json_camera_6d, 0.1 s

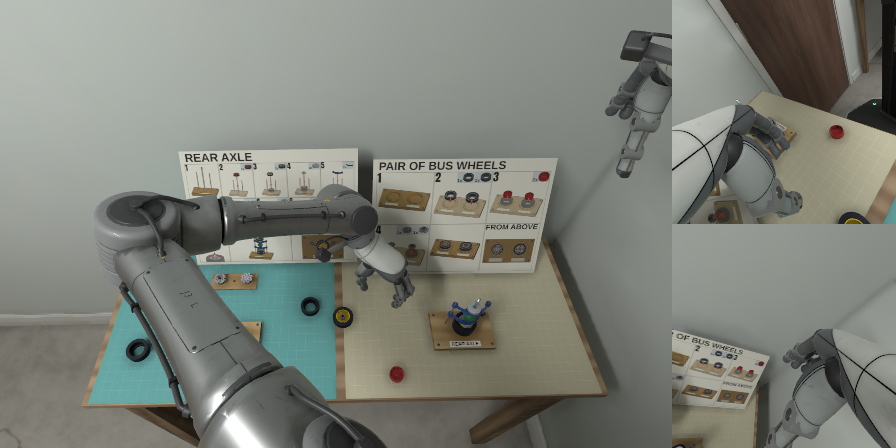R 374 -117 528, 1 60 80, 40 -73 55, 104, tips 9 -10 133, 25 112 135, 7 113 135, -11 113 131. L 94 148 858, -3 66 75, -92 -31 24, 56, tips 13 -15 134, 25 -88 135, 7 -87 136, -11 -43 70. Base. Camera 908, -1 -60 -80
{"right": {"position": [0.374, -0.117, 0.528], "rotation": [-0.917, -0.313, 0.247, 0.399, -0.734, 0.550], "gripper": 0.104, "thumb": [0.009, -0.010, 0.133], "index": [0.025, 0.112, 0.135], "middle": [0.007, 0.113, 0.135], "ring": [-0.011, 0.113, 0.131]}, "left": {"position": [0.094, 0.148, 0.858], "rotation": [-0.396, 0.680, -0.617, -0.918, -0.313, 0.245], "gripper": 0.056, "thumb": [0.013, -0.015, 0.134], "index": [0.025, -0.088, 0.135], "middle": [0.007, -0.087, 0.136], "ring": [-0.011, -0.043, 0.070]}, "base": [0.000, 0.000, 0.000]}

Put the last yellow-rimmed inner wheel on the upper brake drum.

{"right": {"position": [0.375, -0.117, 0.528], "rotation": [-0.917, -0.313, 0.247, 0.399, -0.733, 0.551], "gripper": 0.104, "thumb": [0.009, -0.010, 0.133], "index": [0.025, 0.112, 0.135], "middle": [0.007, 0.113, 0.135], "ring": [-0.011, 0.113, 0.131]}, "left": {"position": [0.059, 0.158, 0.873], "rotation": [-0.621, 0.594, -0.512, -0.784, -0.494, 0.377], "gripper": 0.055, "thumb": [0.013, -0.014, 0.134], "index": [0.025, -0.087, 0.136], "middle": [0.007, -0.088, 0.136], "ring": [-0.011, -0.043, 0.071]}, "base": [0.000, 0.000, 0.000]}
